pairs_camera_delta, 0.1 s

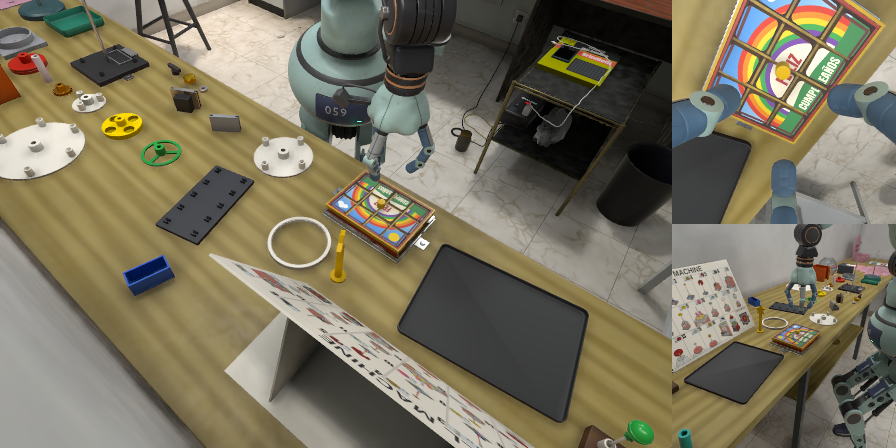R 92 -108 688, -4 63 78, 64 -58 50, 60, tips 0 -38 146, 33 19 147, -33 19 146. Base. Camera 609, 4 -63 -78

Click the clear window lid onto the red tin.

done
